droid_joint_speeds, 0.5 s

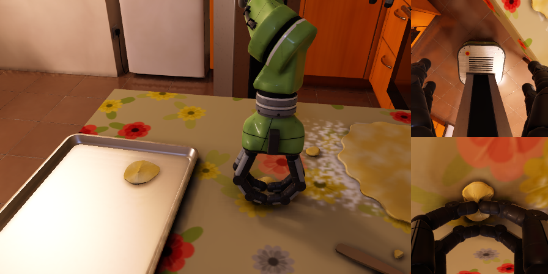R joints 37 5 21 69 148 100 67, 461 -488 2, 15 -14 -98, 70 72 0, 0, tips 18 -8 131, 18 7 131, -18 6 132, -18 -6 132. L joints -36 -52 95 76 106 164 -128, 317 23 221, 0 0 -100, 0 -100 0, 126, tips 18 74 147, 18 -74 147, -18 -74 147, -18 74 147. Torso joints 718. Camera 766 -817 428, -68 46 -57, 57 82 -1

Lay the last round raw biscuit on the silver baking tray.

[0.05, -0.07, 0.20, 0.13, -0.16, 0.36, -0.22, 1.00, 0.000, 0.000, 0.000, 0.000, 0.000, 0.000, 0.000, 0.000, 0.000, 0.000, 0.000, 0.000, 0.00, -0.01, 0.00, 0.01, 0.00, 0.00, 0.00, 0.00, 0.000, 0.000, 0.000, 0.000, 0.000, 0.000, 0.000, 0.000, 0.000, 0.000, 0.000, 0.000, 0.000]
